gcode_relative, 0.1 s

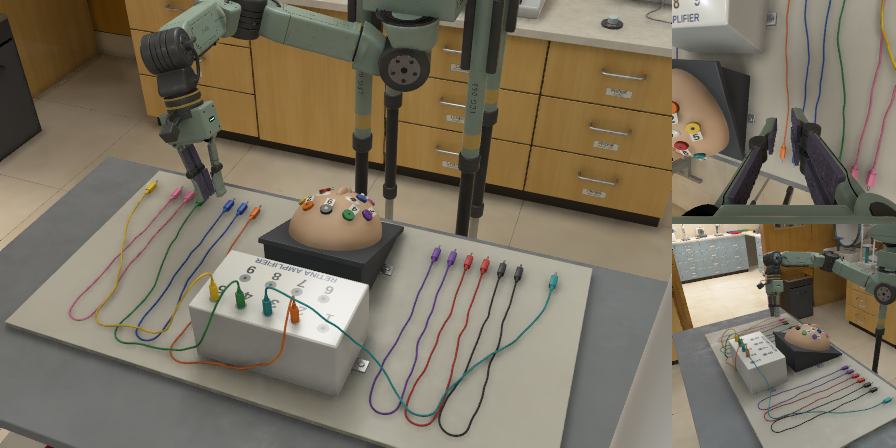R 736 -199 137, 17 31 -93, 12 -95 -30, 18. Base. Camera 1649 409 896, -73 -30 -62, -37 93 -2

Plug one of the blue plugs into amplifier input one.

G91 G1 X-13.9 Y-0.2 Z-9.5 A-3.7 B4.8 C-1.8 S17.8
